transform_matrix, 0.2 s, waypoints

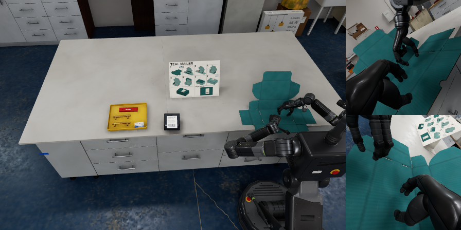R 513 -42 39, 0 1 -100, 39 92 1, 44, tips 15 18 124, 23 77 125, 6 77 125, -10 41 66, -21 39 59. L 405 68 57, 35 -21 -91, -78 48 -40, 35, tips 15 -22 124, 24 -72 125, 6 -73 126, -10 -40 66, -21 -39 60. Base. Camera -690 865 1466, 65 -2 -76, -3 -100 0
right matrix: -0.920 0.391 -0.003 0.513 0.391 0.920 0.010 -0.042 0.007 0.008 -1.000 0.039; gripper: 0.044; thumb: 0.015 0.018 0.124; index: 0.023 0.077 0.125; middle: 0.006 0.077 0.125; ring: -0.010 0.041 0.066; little: -0.021 0.039 0.059
left matrix: -0.524 -0.779 0.345 0.405 -0.852 0.479 -0.211 0.068 -0.001 -0.405 -0.914 0.057; gripper: 0.035; thumb: 0.015 -0.022 0.124; index: 0.024 -0.072 0.125; middle: 0.006 -0.073 0.126; ring: -0.010 -0.040 0.066; little: -0.021 -0.039 0.060
base: 0.000 0.000 0.000

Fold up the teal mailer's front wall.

right matrix: -0.920 0.391 0.005 0.514 0.391 0.920 0.012 -0.043 0.000 0.013 -1.000 0.038; thumb: 0.015 0.017 0.124; ring: -0.010 0.040 0.066
left matrix: -0.517 -0.780 0.353 0.405 -0.856 0.472 -0.210 0.068 -0.003 -0.411 -0.912 0.056; gripper: 0.036; middle: 0.006 -0.072 0.126
